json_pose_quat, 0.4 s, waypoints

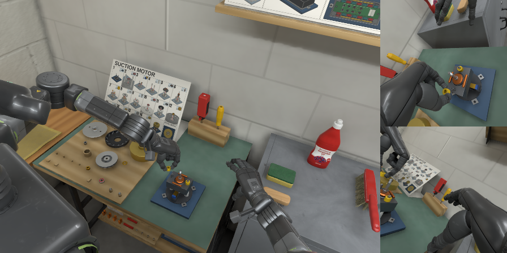R 558 -184 152, 33 56 -76, 49 59 64, 96, tips 15 -12 123, 21 106 124, 4 106 125, -13 107 122, -28 104 102. L 463 24 143, -1 0 -100, -86 51 1, 3, tips 16 -35 124, 16 -60 125, 7 -45 64, -10 -43 57, -22 -42 52. Base. Camera -17 -388 868, 63 44 -64, 62 -79 7
{"right": {"position": [0.558, -0.184, 0.152], "rotation": [0.071, 0.304, 0.888, 0.338], "gripper": 0.096, "thumb": [0.015, -0.012, 0.123], "index": [0.021, 0.106, 0.124], "middle": [0.004, 0.106, 0.125], "ring": [-0.013, 0.107, 0.122], "little": [-0.028, 0.104, 0.102]}, "left": {"position": [0.463, 0.024, 0.143], "rotation": [0.004, 0.494, -0.869, -0.002], "gripper": 0.003, "thumb": [0.016, -0.035, 0.124], "index": [0.016, -0.060, 0.125], "middle": [0.007, -0.045, 0.064], "ring": [-0.010, -0.043, 0.057], "little": [-0.022, -0.042, 0.052]}, "base": [0.000, 0.000, 0.000]}

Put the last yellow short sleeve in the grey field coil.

{"left": {"position": [0.472, 0.013, 0.133], "rotation": [0.000, 0.517, -0.856, -0.001], "gripper": 0.000, "thumb": [0.016, -0.038, 0.123], "index": [0.016, -0.056, 0.124], "ring": [-0.010, -0.043, 0.056], "little": [-0.021, -0.042, 0.052]}}
